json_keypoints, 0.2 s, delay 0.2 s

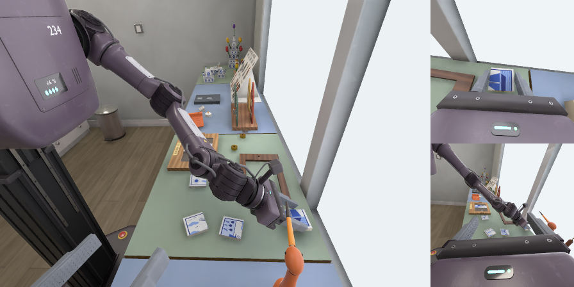R 364 -302 249, 33 94 -7, 91 -30 29, 110. L 662 -92 52, 82 4 -58, 5 -100 0, 56. Base. Camera 494 -423 482, -6 84 -54, 100 5 -4
{"right": {"points": [325.0, -415.4, 256.6, 304.9, -283.1, 230.0, 423.4, -321.5, 267.1]}, "left": {"points": [564.2, -96.8, 121.2, 664.0, -129.8, 52.1, 660.3, -54.3, 52.0]}, "base": [0.0, 0.0, 0.000]}

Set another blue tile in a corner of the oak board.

{"right": {"points": [324.8, -414.8, 256.8, 304.7, -282.6, 229.9, 423.2, -320.9, 267.2]}, "left": {"points": [522.1, -31.3, 143.2, 611.7, -83.0, 73.8, 624.7, -17.5, 74.0]}, "base": [-0.2, 0.2, 0.000]}
